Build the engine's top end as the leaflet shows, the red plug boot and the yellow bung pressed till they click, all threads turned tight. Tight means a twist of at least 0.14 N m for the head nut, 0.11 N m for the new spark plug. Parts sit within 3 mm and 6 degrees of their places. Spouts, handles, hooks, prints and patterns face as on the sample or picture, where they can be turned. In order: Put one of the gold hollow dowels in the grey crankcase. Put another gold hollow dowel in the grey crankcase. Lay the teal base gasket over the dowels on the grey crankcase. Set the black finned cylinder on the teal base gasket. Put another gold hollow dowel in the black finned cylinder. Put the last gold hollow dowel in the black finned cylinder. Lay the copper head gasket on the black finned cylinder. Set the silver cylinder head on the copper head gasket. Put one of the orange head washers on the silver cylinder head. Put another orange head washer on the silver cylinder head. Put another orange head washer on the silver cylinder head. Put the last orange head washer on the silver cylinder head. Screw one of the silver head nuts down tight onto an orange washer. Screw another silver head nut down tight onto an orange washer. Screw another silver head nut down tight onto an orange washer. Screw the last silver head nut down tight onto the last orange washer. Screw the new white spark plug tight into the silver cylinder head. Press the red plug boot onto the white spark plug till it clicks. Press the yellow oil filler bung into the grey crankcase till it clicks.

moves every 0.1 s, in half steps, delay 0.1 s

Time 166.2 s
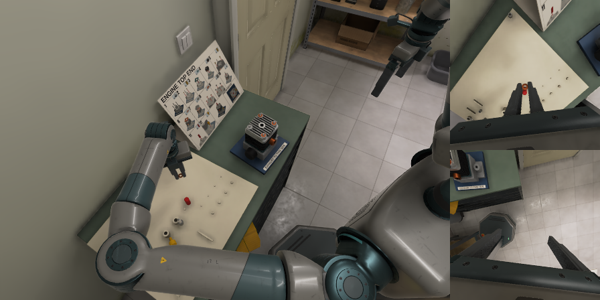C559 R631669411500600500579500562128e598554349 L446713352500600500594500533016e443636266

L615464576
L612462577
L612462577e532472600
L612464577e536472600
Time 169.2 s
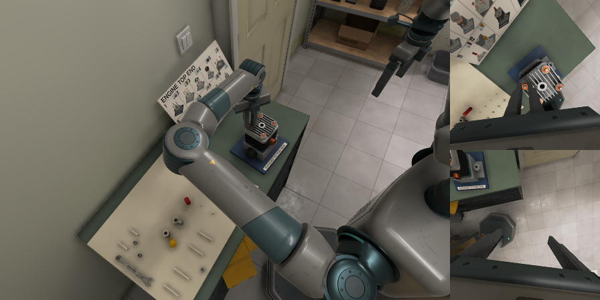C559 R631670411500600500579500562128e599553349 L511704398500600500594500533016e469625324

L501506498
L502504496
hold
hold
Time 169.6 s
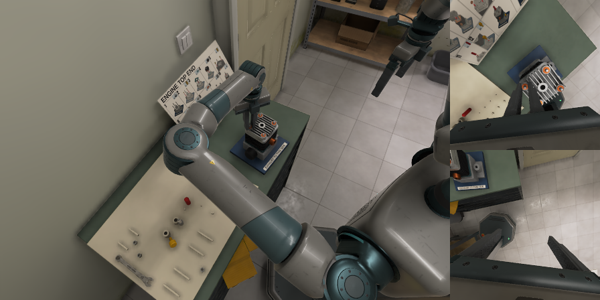C559 R631670411500600500579500562128e599553349 L511705398500600500594500533016e469626325

hold
L501500498500500500513
hold
hold
hold
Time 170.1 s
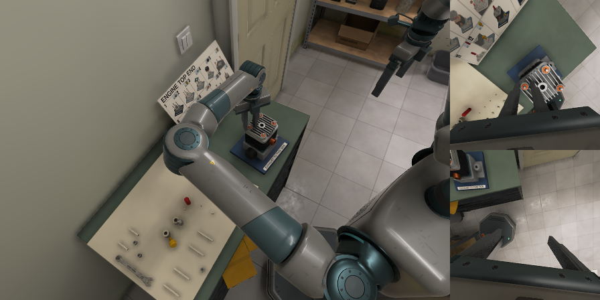C559 R631670411500600500579500562128e599553349 L511705398500600500595500533029e469626325

hold
hold
L499482497500500500496
L498462495
L493434481500498500500
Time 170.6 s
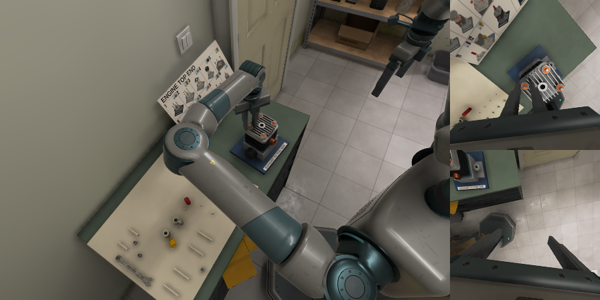C559 R631670411500600500579500562128e599553349 L511704398500600500594500533025e469626325

L489420462500494500500
L476434428500488500500
L466462401500484500500
L457498382500482500500
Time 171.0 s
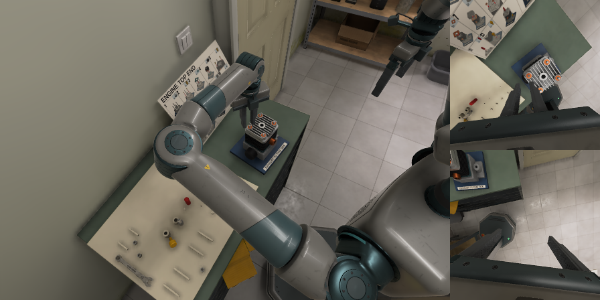C559 R631670411500600500579500562128e599553349 L507692388500600500592500538025e464618314

L453520376500482500500e440502396
L453536376498482499500
L453542376498480499500
L456544375498480499500
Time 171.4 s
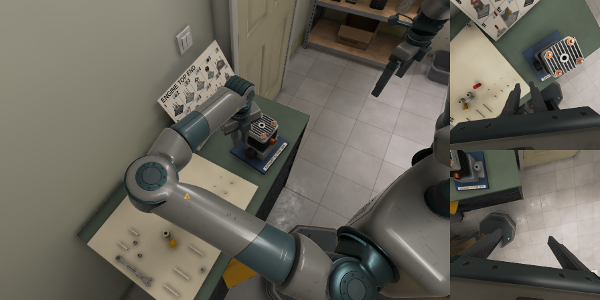C559 R631669411500600500579500562128e599553349 L499697366500600501588500548025e453619295

L456544375498480499500
L458544375498482499500e461530382
L457544377497482501500e469528380
L457544377497480501500
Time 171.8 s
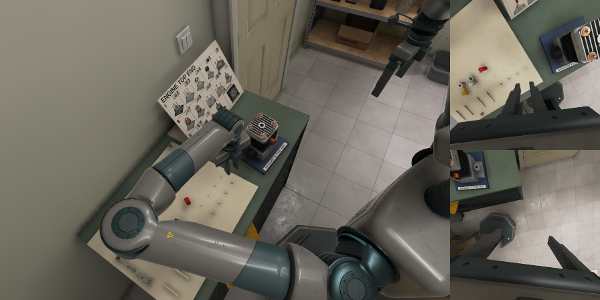C559 R631669411500600500579500562128e599553349 L492704347500600501582499557025e447624279

L455544376499480502500
L455544376500480500500
L455544376500482500500
L457544377498482499500e507548358
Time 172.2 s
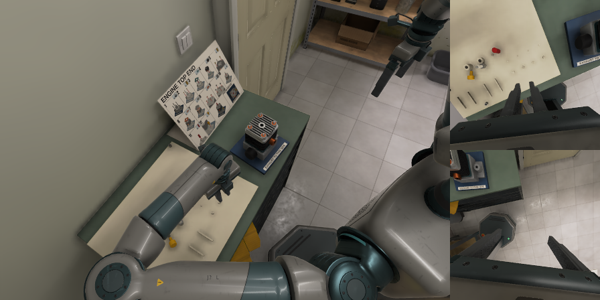C559 R631669411500600500579500562128e599553349 L483712326500600501575499567025e443630255

L457544377497482501500e517546356
L457544377497480501500e528546355
L457542377499480502500
L458542380500480500500
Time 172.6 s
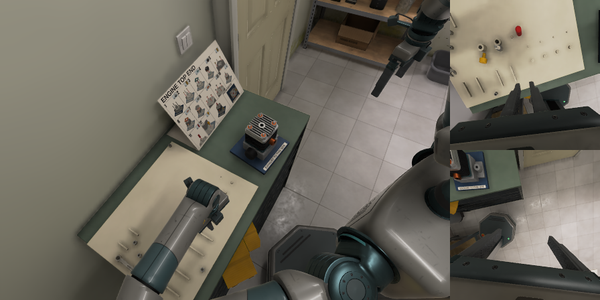C559 R631669411500600500579500562128e599553350 L475720304500600500566500575025e445639228

L459542383500482500500
L462544390497484501500
L464546400497486501500
L472550417497488501500
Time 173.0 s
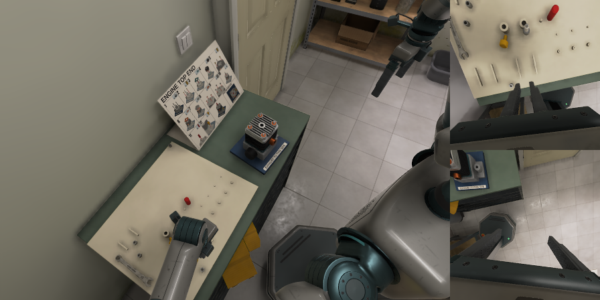C559 R631669411500600500579500562128e599553350 L467729282501600500557499582025e459650198

L478554433499488502500
L486552458
L494546480
L500528496
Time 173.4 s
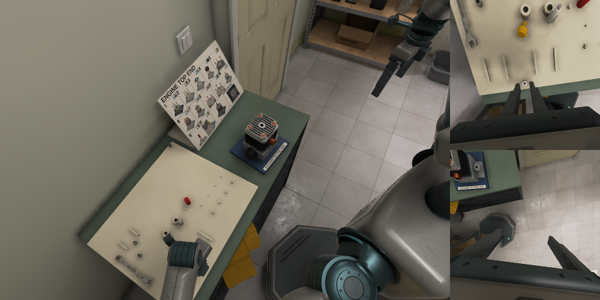C559 R631669411500600500579500562128e598554350 L463738273500600500553500585025e464653190

hold
hold
hold
hold
hold
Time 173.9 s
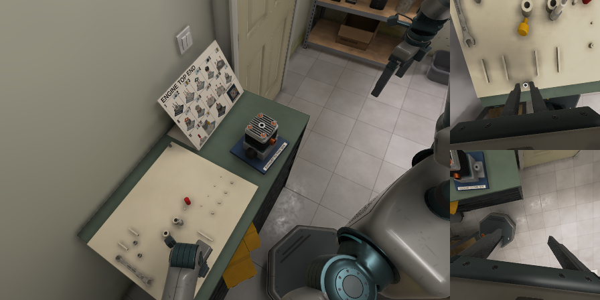C559 R631669411500600500579500562128e598553350 L463741273500600500553500585025e464653190

hold
L504498502
hold
L504498502
hold
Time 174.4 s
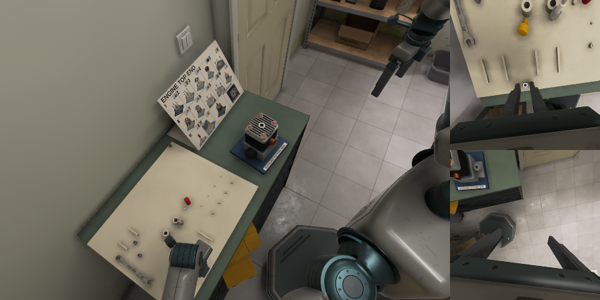C559 R631669411500600500579500562128e598554350 L463741273500600500553500585025e464653190

hold
L504510500500502500500
L504522500
L504528500
L502524501
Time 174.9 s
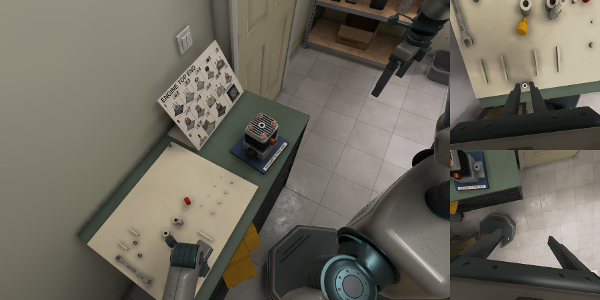C559 R631669411500600500579500562128e598554350 L464743273500600500553500585025e463653192

hold
L503504499
hold
hold
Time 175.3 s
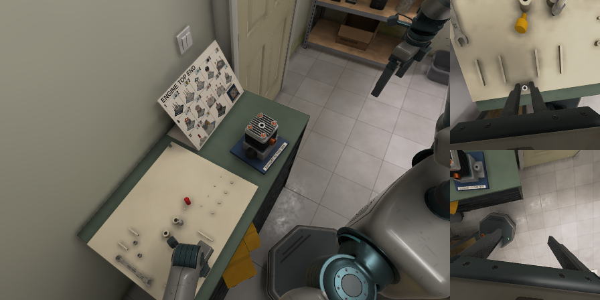C559 R631669411500600500579500562128e598554350 L464746273500600500554500584025e463653192

L503498499500500500475
hold
hold
hold
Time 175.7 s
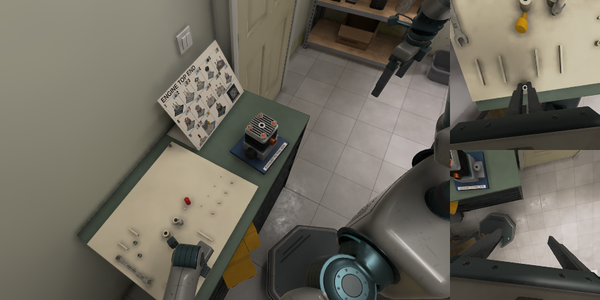C559 R631669411500600500579500562128e598553350 L464746273500600500554500584012e463653192

L502490501
L504476502
L511458514500498500500
L524442535500492500500
L535436564500484500500
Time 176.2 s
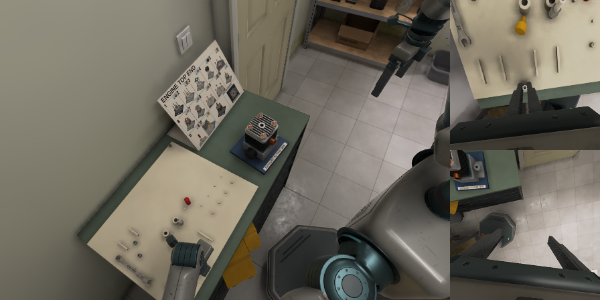C559 R631669411500600500579500562128e598554350 L465740275500600500552500585012e462653193

L546436587500478500500
Re496502500 L554442599500476500500e430460620
L560448606500476500500
L560452606500474500500
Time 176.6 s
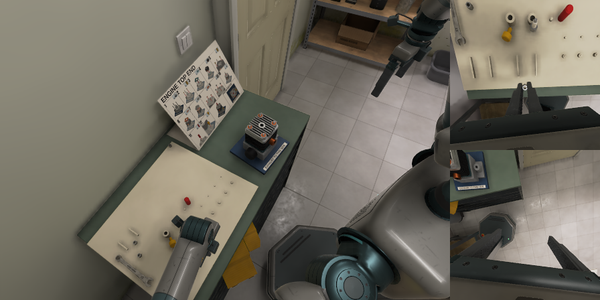C559 R631669411500600500579500562128e598554350 L473730292499600500540500592012e451647212

L561454607501474498500
L561456609501472498500e461450654
L561456609501474498500
L560456611500474500500
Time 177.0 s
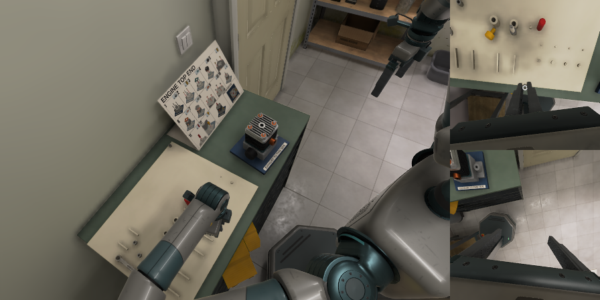C559 R631669411500600500579500562128e598554350 L482723308500600500527500596012e445640231

L561456609500474500500
L561456609502472501500e503458644
L561456609503472499500e514454638
L561454609503474499500
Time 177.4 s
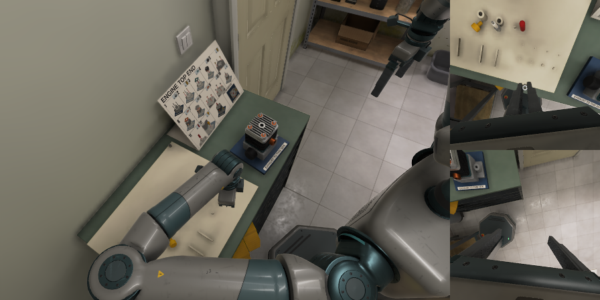C559 R631670411500600500579500562128e598553350 L492716328500600500510500599012e443632258

L561454609500474500500
L561454609500474500500
L561456609500474500500
L561456609503474499500e549464614
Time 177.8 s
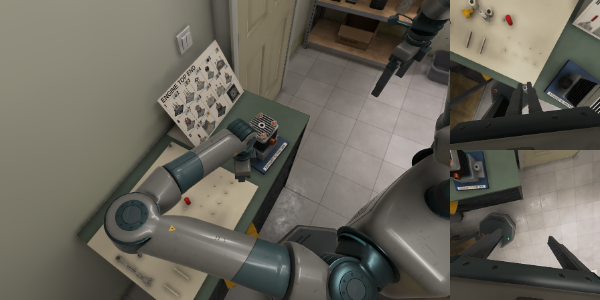C559 R631669411500600500579500562128e598553349 L504707349500600499492501600012e449623287

L560456606503474499500
L560456606502474501500
L558456605502474501500
L557462603502474501500
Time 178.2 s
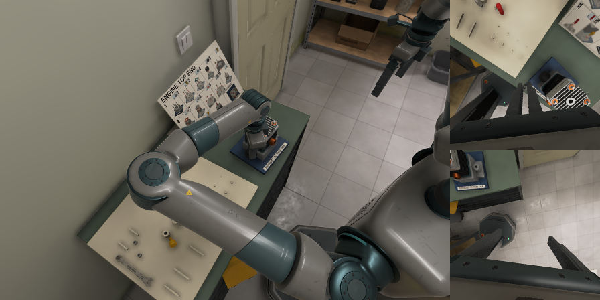C559 R631669411500600500579500562128e598553349 L513701366500600499478501598012e456618301

L553468596502476501500
L547480585502480501500
L537494567502484501500
L527510547503488499500
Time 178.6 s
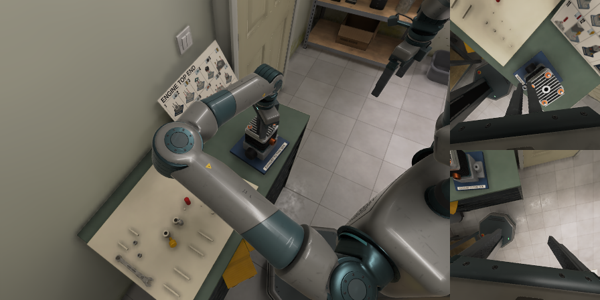C559 R631670411500600500579500562128e598553349 L522696384500600499464501593012e469615320

L513522524
L506524507
L499516497
L500506496500500500500
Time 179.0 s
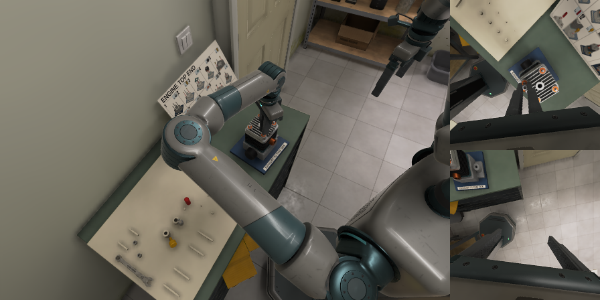C559 R631670411500600500579500562128e598553349 L524699387500600500461500592012e471617323

hold
hold
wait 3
L500498496
hold
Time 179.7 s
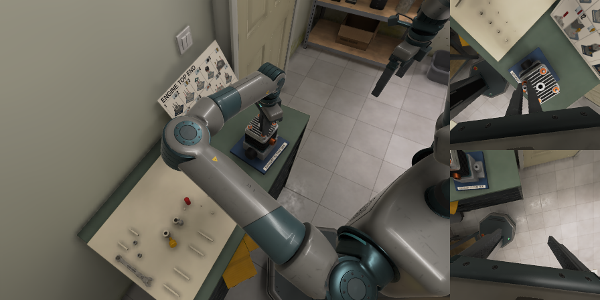C559 R631670411500600500579500562128e598553349 L524700387500600500461500592012e471617323

hold
hold
L501504498
L501508498
L503512499
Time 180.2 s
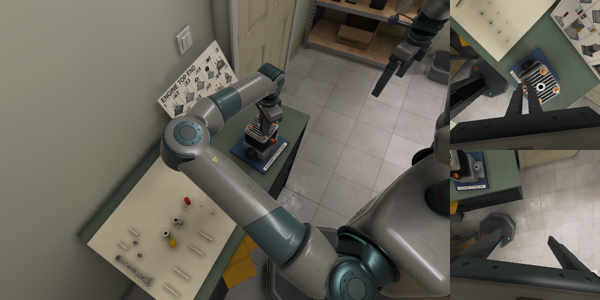C559 R631670411500600500579500562128e598553349 L524700387500600500461500592012e470617323

L503512499
L501512498
L501510498
hold
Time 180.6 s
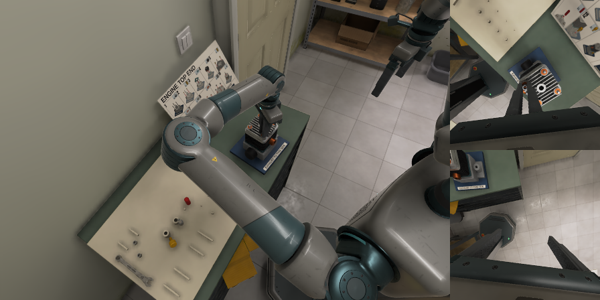C559 R631670411500600500579500562128e598553349 L524703387500600500461500592012e470619323

L502502496
L501500498
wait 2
L501500498500516500500
L501500498500536500500
L501500498500572500500
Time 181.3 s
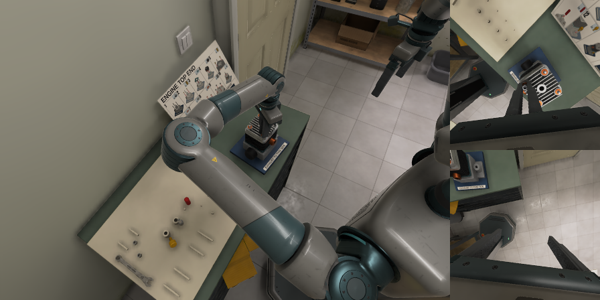C559 R631670411500600500579500562128e598553349 L524703387500600500463500593012e470619323

L501500498500604500500e495520502
L501500498500626500500
L501500498500632500500
L501500498500634500500
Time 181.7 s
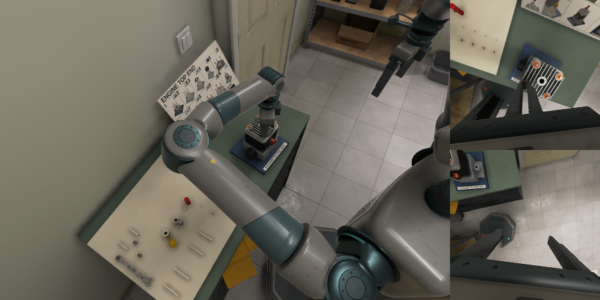C559 R631670411500600500579500562128e598553349 L524703387500600500516500599012e469622324

L501500498500634500500
L501500498500634500500
L501500498500634500500e495524502
L501500498500634500500
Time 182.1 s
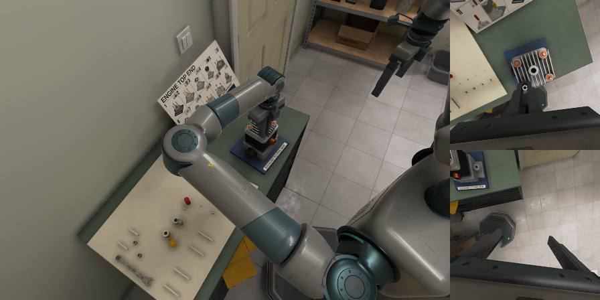C559 R631670411500600500579500562128e598553349 L524703387500600500588500548012e468628324

L501500498500634500500
L501500498500634500500
L501500498500634500500e496520500
L501500498500634500500
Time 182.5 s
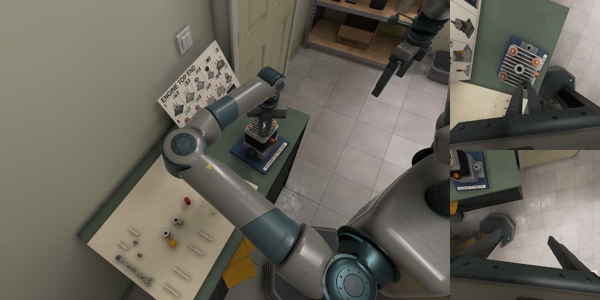C559 R631670411500600500579500562128e598553349 L524703387500600500595500469012e467631324

L501500498500634500500
L501500498500634500500
L501500498500634500500
L501500498500634500500e499514502
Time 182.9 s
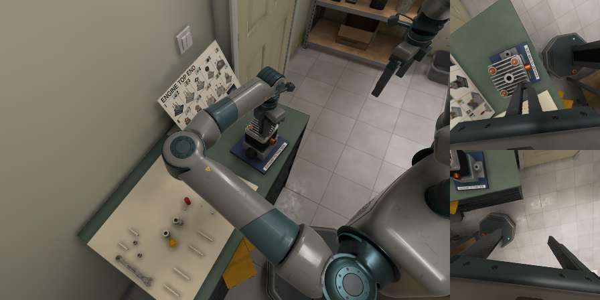C559 R631670411500600500579500562128e598553349 L524703387500600500552500414012e467633324

L501500498500634500500
L501500498500634500500
L501500498500634500500
L501500498500634500500
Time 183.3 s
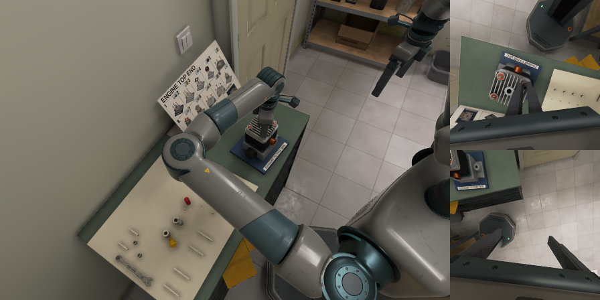C559 R631670411500600500579500562128e598554349 L524703387500600500473500404012e467636324

L501500498500634500500
L501500498500634500500e501510503
L501500498500634500500
L501500498500634500500
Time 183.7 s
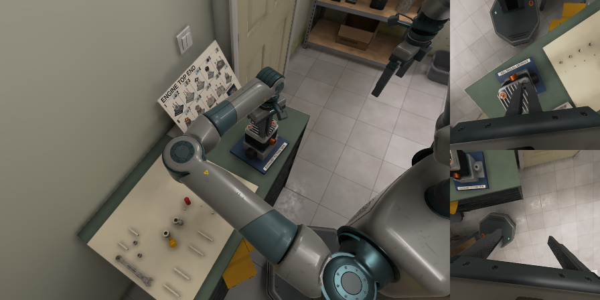C559 R631670411500600500579500562128e598554349 L524703387500600500407500462012e466638325

L501500498500632500500
L501500498500620500500
L501500498500600500500
L501500498500562500500
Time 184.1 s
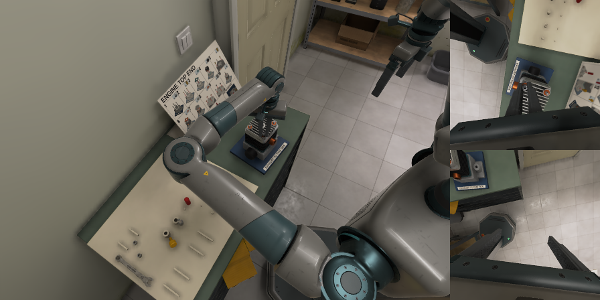C559 R631669411500600500579500562128e598554349 L524703387500600500405500530012e466640325

L501500498500530500500
hold
hold
hold
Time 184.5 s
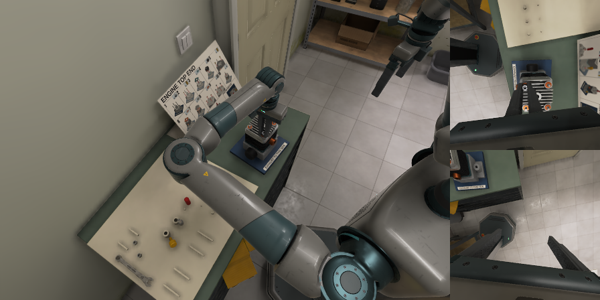C559 R631669411500600500579500562128e598554349 L524703387500600500416500555012e466641325

L501500498500484500510
L501500498500464500509
L501498498500428500500
L501496498500398500500e499486497
